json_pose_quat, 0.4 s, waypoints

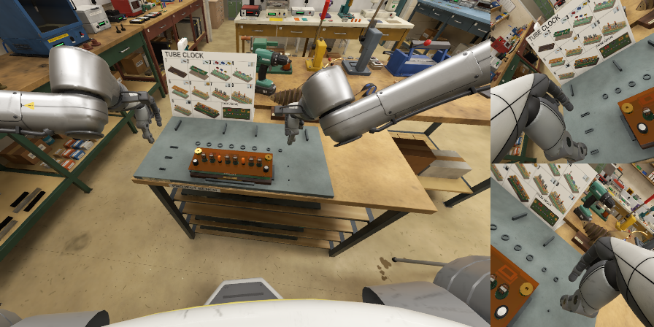R 551 -176 177, 0 0 -100, 100 -7 0, 15, tips 15 29 134, 16 72 135, 7 47 80, -11 44 72. L 569 238 210, 0 0 -100, -100 1 0, 39, tips 12 -13 134, 16 -89 136, 7 -47 80, -11 -43 72. Base. Head -4 50. Camera 132 -5 551, 64 -5 -77, -7 -100 0
{"right": {"position": [0.551, -0.176, 0.177], "rotation": [0.001, 0.731, 0.682, -0.001], "gripper": 0.015, "thumb": [0.015, 0.029, 0.134], "index": [0.016, 0.072, 0.135], "middle": [0.007, 0.047, 0.080], "ring": [-0.011, 0.044, 0.072]}, "left": {"position": [0.569, 0.238, 0.210], "rotation": [0.001, 0.704, -0.710, 0.000], "gripper": 0.039, "thumb": [0.012, -0.013, 0.134], "index": [0.016, -0.089, 0.136], "middle": [0.007, -0.047, 0.080], "ring": [-0.011, -0.043, 0.072]}, "base": [0.000, 0.000, 0.000], "head": [-0.071, 0.868]}

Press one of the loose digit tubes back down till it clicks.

{"right": {"position": [0.536, -0.057, 0.132], "rotation": [0.000, 0.749, 0.663, -0.002]}, "left": {"position": [0.569, 0.239, 0.210], "thumb": [0.012, -0.012, 0.134], "ring": [-0.011, -0.043, 0.071]}}
